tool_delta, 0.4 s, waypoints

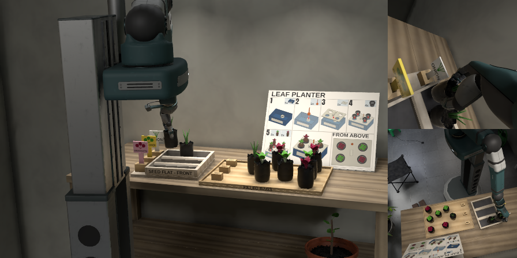R -112 518 2178, 17 99 3, -18 0 98, 43, tips 15 16 124, 21 75 125, 5 75 125. Base. Camera 634, -1 22 97, 100 4 0

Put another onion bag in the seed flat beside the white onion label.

R498498512500500500485t500506499i500496499m500498500 B500500500
